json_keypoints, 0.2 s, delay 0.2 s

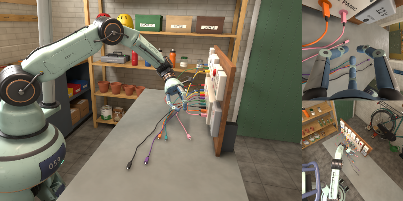R 531 304 117, 47 -63 -61, -50 -77 40, 25, tips 0 -21 147, 18 10 146, -18 10 146. Base. Camera 563 -560 477, -19 91 -36, 98 21 3
{"arm": {"points": [474.2, 379.9, 190.8, 542.0, 321.2, 107.9, 519.5, 286.8, 126.1], "thumb": [0.0, -20.6, 146.6], "index": [17.7, 10.0, 146.4], "middle": [-17.7, 10.3, 146.2]}, "base": [0.0, 0.0, 0.000]}

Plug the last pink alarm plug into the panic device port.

{"arm": {"points": [494.3, 352.0, 190.7, 562.1, 293.4, 107.8, 539.5, 258.8, 126.0], "thumb": [0.0, -20.1, 146.9], "index": [17.6, 9.7, 146.7], "middle": [-17.8, 10.4, 146.2]}}
